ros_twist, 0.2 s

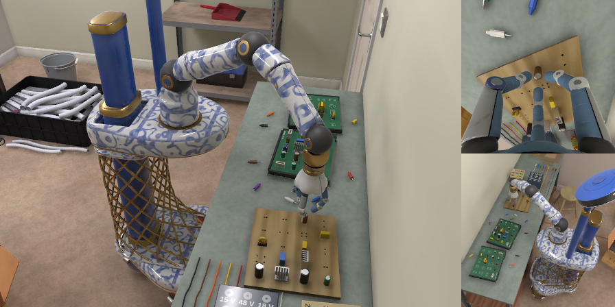R 548 -302 70, -1 1 -100, 67 -74 -1, 25, tips 0 -21 146, 18 10 146, -18 11 146. Base. Camera 517 -1204 940, -17 78 -61, 98 22 0

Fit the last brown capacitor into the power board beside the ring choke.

twist: {linear: {x: 0.001, y: 0.000, z: -0.026}, angular: {x: -0.02, y: 0.00, z: -0.02}}
gripper: {position: 0.026}
thumb: {thumb_x: 0.000, thumb_y: 0.000, thumb_z: 0.000}
index: {index_x: 0.000, index_y: 0.000, index_z: 0.000}
middle: {middle_x: 0.000, middle_y: 0.000, middle_z: 0.000}
cmd_vel: {linear: {x: 0.000, y: 0.000}, angular: {z: 0.00}}
